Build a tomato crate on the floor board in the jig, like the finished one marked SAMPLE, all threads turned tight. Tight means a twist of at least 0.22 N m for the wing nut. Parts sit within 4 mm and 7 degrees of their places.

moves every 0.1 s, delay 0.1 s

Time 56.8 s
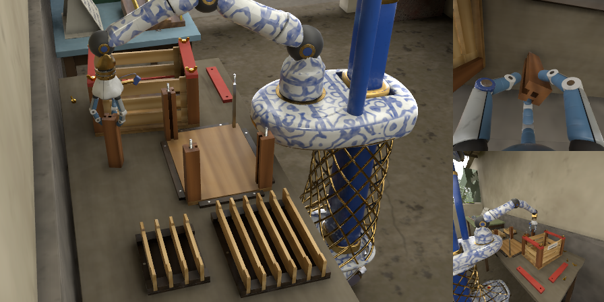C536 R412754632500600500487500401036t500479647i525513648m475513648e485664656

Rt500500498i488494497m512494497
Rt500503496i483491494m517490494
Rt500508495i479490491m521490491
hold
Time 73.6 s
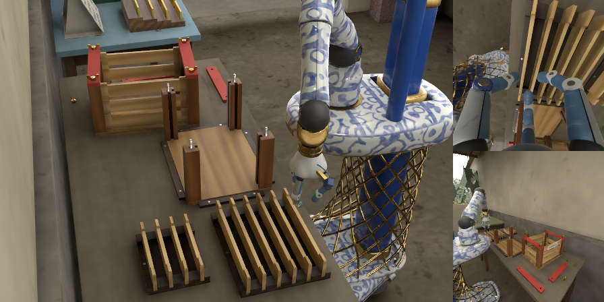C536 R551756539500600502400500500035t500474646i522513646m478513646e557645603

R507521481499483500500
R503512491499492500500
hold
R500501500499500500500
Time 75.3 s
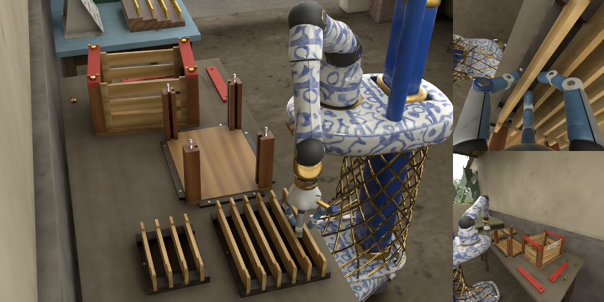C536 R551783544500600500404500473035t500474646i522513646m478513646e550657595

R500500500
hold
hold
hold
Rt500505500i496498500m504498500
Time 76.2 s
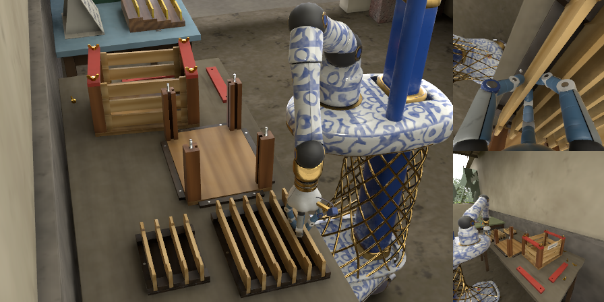C536 R551783544500600500404500473016t500485647i514509647m486508647e550657595

Rt500509495i490493493m511493493
Rt500515491i485490489m515489489
Rt500516491i487490491m512490491
Rt500517491i491490494m509490493
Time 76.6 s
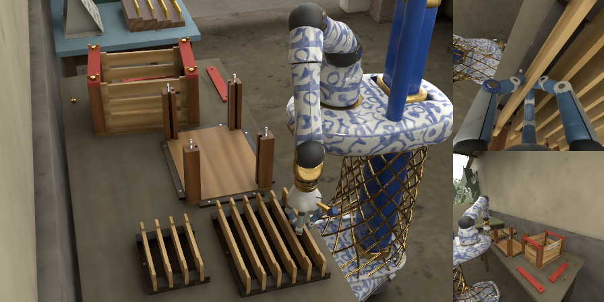C536 R551784544500600500404500473005t500486646i506506643m493506643e550657595

Ri492490494
Rt500516492m508489494
Ri493489494
hold
R500493500t500517491m507488493
R500482500
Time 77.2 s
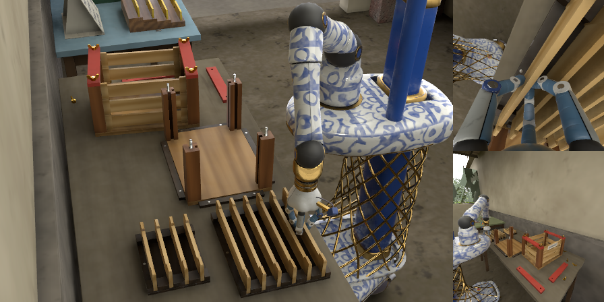C536 R551783544500600500404500473005t500486646i506506643m493506644e550657595

R500467501i494489494m506488493
R500451501
R500440500
R501434500t500516491i488492491m512491491
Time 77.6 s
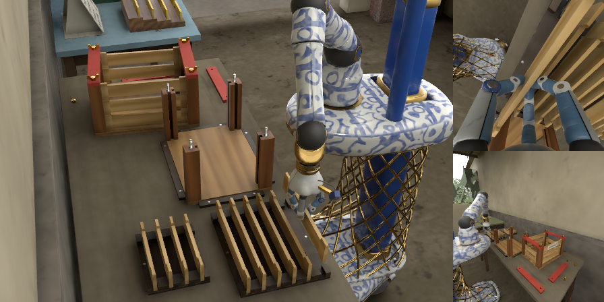C536 R550767544500600499404499473005t500485646i506505643m493505643e552649601

R499433502
R494434506
R485439514
R474448524501500499500e504482535
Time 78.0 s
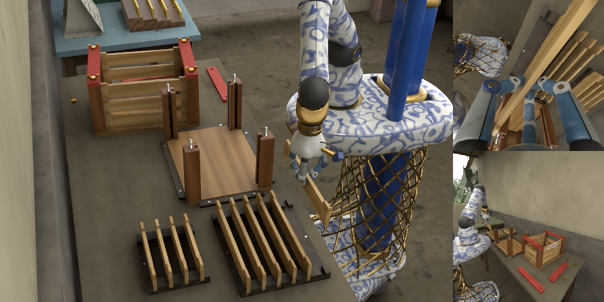C536 R549739546499600499404499473005t500486646i506506643m494506643e557636615

R463460533t500515492i490490492
R455474540
R451486543
R450494545
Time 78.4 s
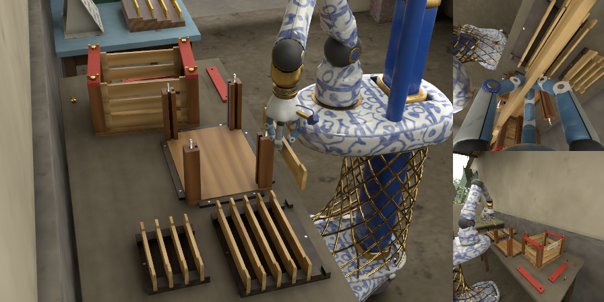C536 R532724561500600499404500473005t500486646i506506643m494506643e559629630

R450499545
R450501545
R450502545
R450503545
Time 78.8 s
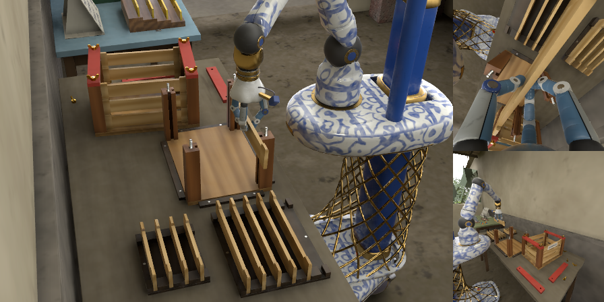C536 R511723580500600499404500473005t500486646i506506643m494506643e557628638

R450504545
R450505545
R450505544
R451505544
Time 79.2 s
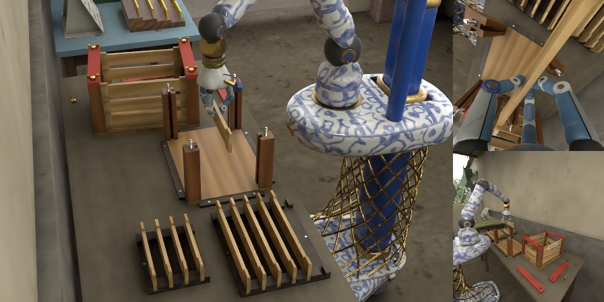C536 R489725600500600500404500473005t500486646i506506643m494506643e550630644

R452505543e474513516
R455505541
R462505535
R473504524
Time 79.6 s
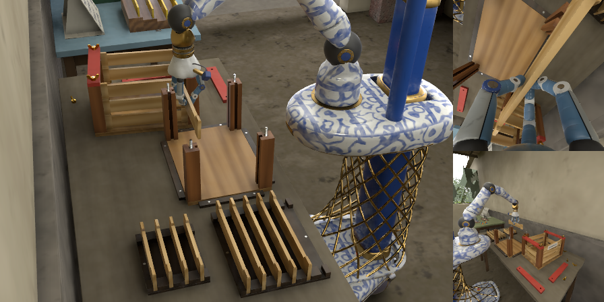C536 R469728618501600500404501473005t500486646i506506643m494506643e538635650

R485502514
R494500506
hold
hold
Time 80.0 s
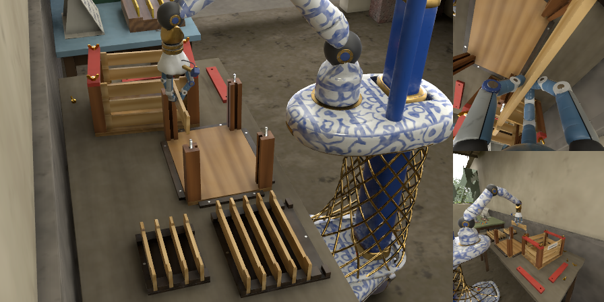C536 R463728623500600500404500473005t500486646i506506643m494506643e534639652

hold
R500500500
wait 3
R501505500502500499500
R501510501504500499500
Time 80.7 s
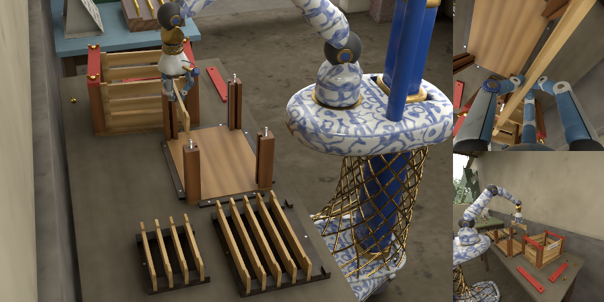C536 R463728623500600500404500473005t500486646i506506643m494506643e534639652

R500512500505500498500
R500512500505499498500
R500510501504499499500
R500508501
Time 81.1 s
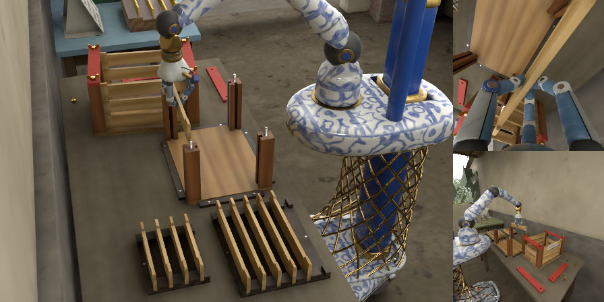C536 R463733623502600506404504473005t500486646i506506643m494506643e531641649

R501506500
R501505500
R501504500500499500500
R501503500
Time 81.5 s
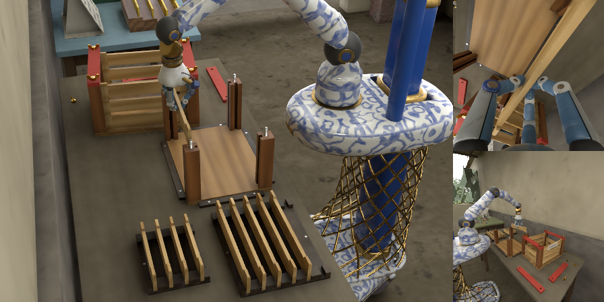C536 R463737623503600508404505472005t500486646i506506643m494506643e530642649

R500504498
R499504497499500500500
R499504498498500500500
R500504500497500499500
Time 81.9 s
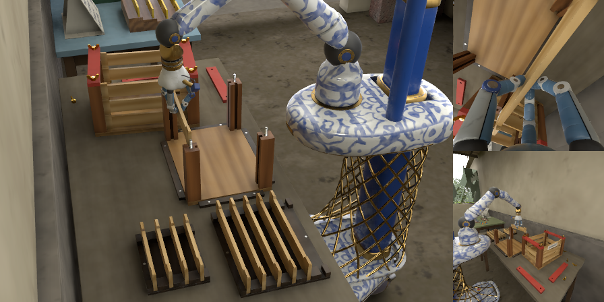C536 R463738623503600508404505472005t500486646i506506643m494506643e529643648

R501503500497501499500
R501503500
R502503500498501500500
R502503500497501499500
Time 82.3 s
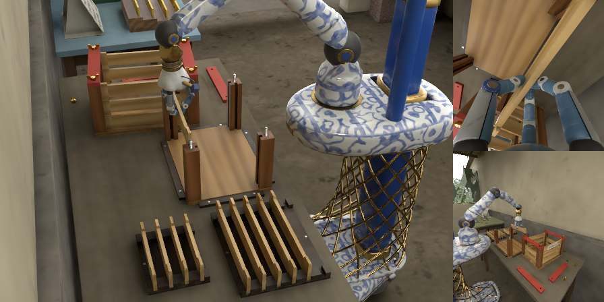C536 R463740623504600504404505472005t500486646i506506643m494506643e529643650

R501503499
R499503499498499500500
hold
hold
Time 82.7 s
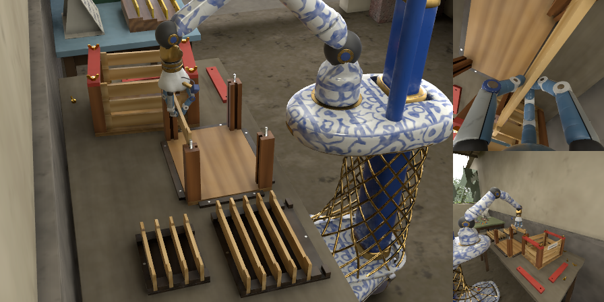C536 R463742623504600501404504473005t500486646i506506643m494506643e528644651

hold
R500500500
R500500501501500500500
R500501501
R500504501
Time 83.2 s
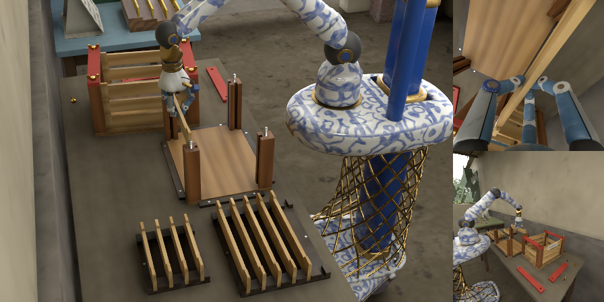C536 R463742623504600501404504472005t500486646i506506643m494506643e528644651

R500511501
R500519500
R499530500
R500538500
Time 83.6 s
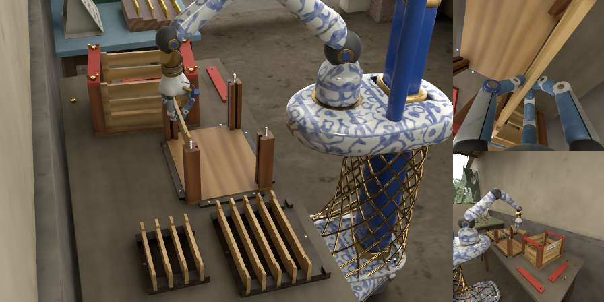C536 R463747623504600501404505472005t500486646i506506643m494506643e526646651

R500543500
R500544500
R500543500
R500541500
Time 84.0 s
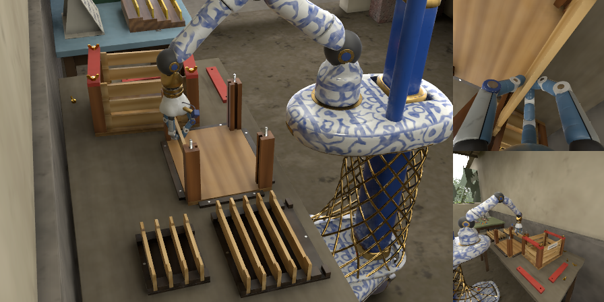C536 R463765623505600502404505472005t500486646i506506643m494506643e520653649

R500533500t500516492i489491492
R500525500
R500517500
R500511501
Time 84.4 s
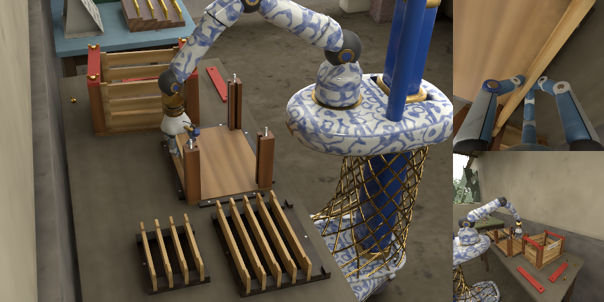C536 R463779623505600501404505472005t500486646i506506643m494506643e514661647

R500505500
R500501500
hold
hold
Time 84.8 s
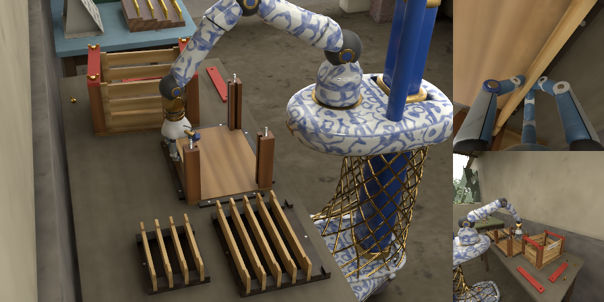C536 R463782623504600501404504472005t500486646i506506643m494506643e514663647

R500500500
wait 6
Ri490491492m511490491
Rt500511495i493494495m507493495
Rt500503499i499498499m501498499
Rt500499500i502500500m498500500
Rt500499500i503501500m498501500
Rt500499499i503501500m497501500
Rt500498499i503501500m497501500
Rt500494499i507503501m492503501
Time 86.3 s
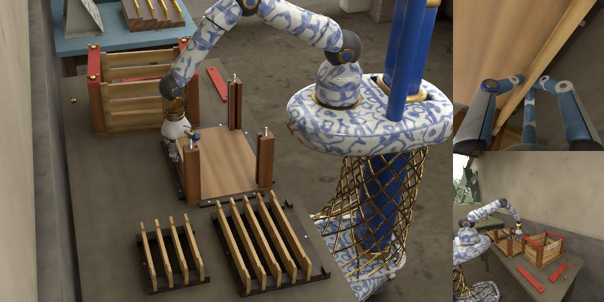C536 R463782623504600501404504472011t500483646i509508643m491508643e514663647

Rt500494500i509503502m491503502
Ri508503503
Rm495502502
Ri503501502
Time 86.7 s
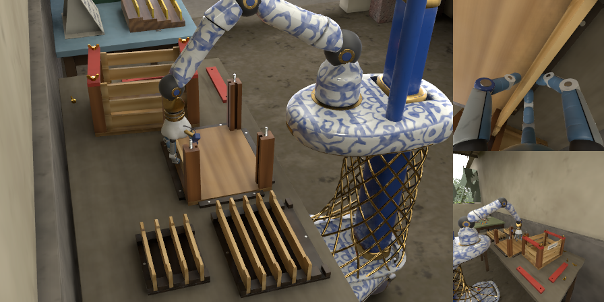C536 R463782623504600501404504472026t500477646i517511645m483510645e514663647

hold
hold
R500489500t500497500i503502500m497502500
R500475500
R500459500i503501500
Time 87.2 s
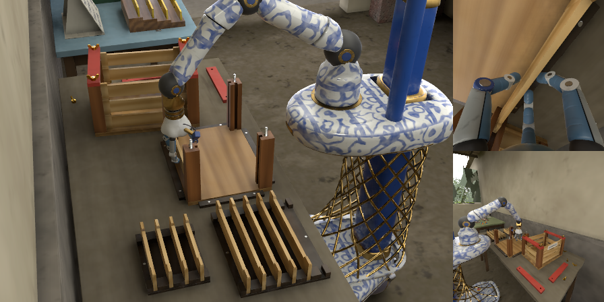C536 R463779623504600501404504472032t500475646i520512647m480512646e514662647

R501447500
R503439498
R506437494500500500500
R516446481
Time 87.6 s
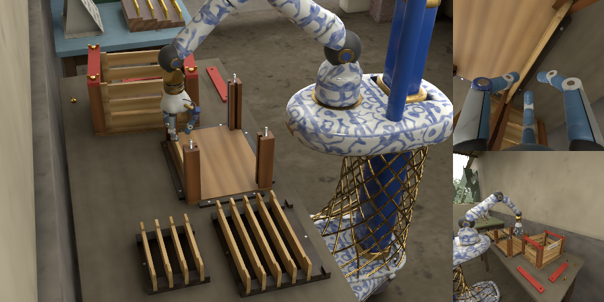C536 R464756623503600501404504472036t500474646i523513647m478513646e522650649

R528457467500500500500
R538472456
R542484452500500500500
R543493450
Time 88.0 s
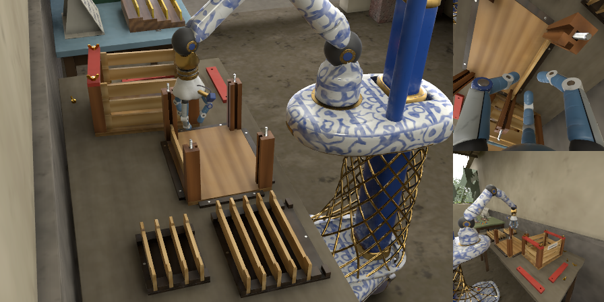C536 R477740608502600501404503472036t500474646i523513647m478513646e535639645

R543498450
R543503450499500500500
R543507451e509499482
R543511451
